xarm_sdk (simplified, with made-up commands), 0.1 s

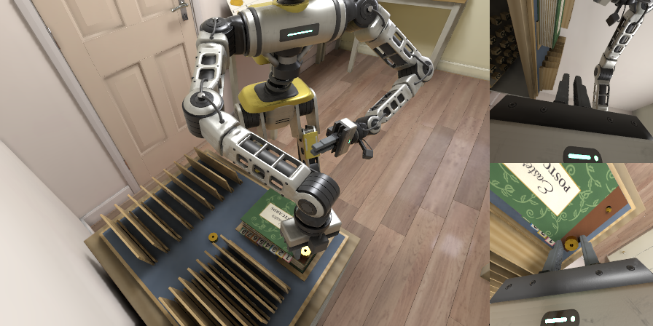R 574 -172 76, 0 0 -100, -3 100 0, 33. L 320 -21 123, 22 -97 2, 6 4 100, 10. Base. Camera 804 -340 642, -69 14 -71, 28 96 -7
right.set_servo_cartesian([574.4, -172.2, 76.1, 180.0, 0.1, -178.2])
right.set_gripper_position(257)
left.set_servo_cartesian([320.2, -21.2, 122.9, 88.8, 3.9, 12.8])
left.set_gripper_position(77)
base.move(0.0, 0.0, 0.0)

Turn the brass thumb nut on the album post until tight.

right.set_servo_cartesian([574.4, -172.3, 76.1, 180.0, 0.1, -161.9])
left.set_servo_cartesian([319.9, -21.2, 123.0, 88.7, 3.8, 12.8])
